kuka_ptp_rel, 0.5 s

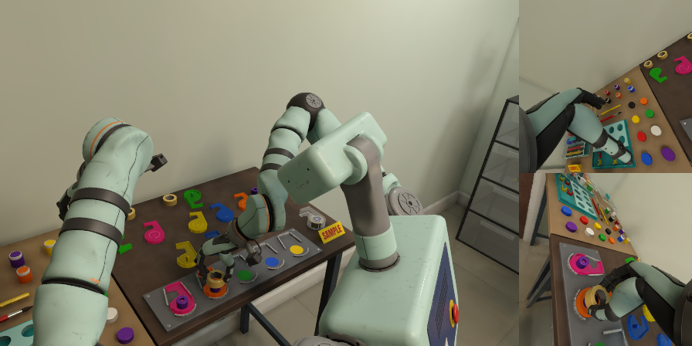R joints 144 46 -98 130 96 -81 129, 453 17 55, 0 0 -100, 97 25 0, 33, tips 13 14 104, 18 60 105, 4 61 105. L joints 123 75 -56 102 126 -121 96, 576 204 254, 0 0 -100, -100 0 0, 81, tips 13 10 103, 18 -89 104, 3 -90 105. Torso joints 75. Base. Camera 88 579 689, 38 -78 -49, -88 -47 6

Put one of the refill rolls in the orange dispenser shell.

R: PTP_REL {A1 -0.77, A2 0.10, A3 -0.35, A4 -0.08, A5 -1.03, A6 0.18, A7 -0.11}
R: GRIP(18.4)
